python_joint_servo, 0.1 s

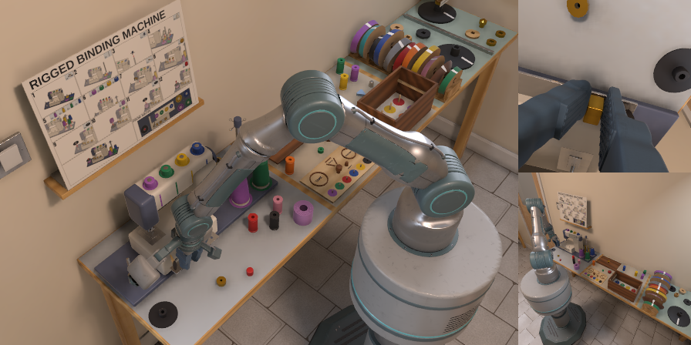R joints -67 44 100 -22 29 69, 305 530 111, 22 5 -97, -28 96 -2, 15. Torso joints 188. Base. Camera -488 799 1341, 58 -35 -74, -52 -85 0
arm.servo_j([-1.169, 0.772, 1.752, -0.380, 0.514, 1.201])
arm.gripper.move(0.015)
torso.move(0.188)
base.move(0.000, 0.000, 0.000)

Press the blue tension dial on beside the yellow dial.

arm.servo_j([-1.090, 0.773, 1.668, -0.315, 0.585, 1.053])
arm.gripper.move(0.008)
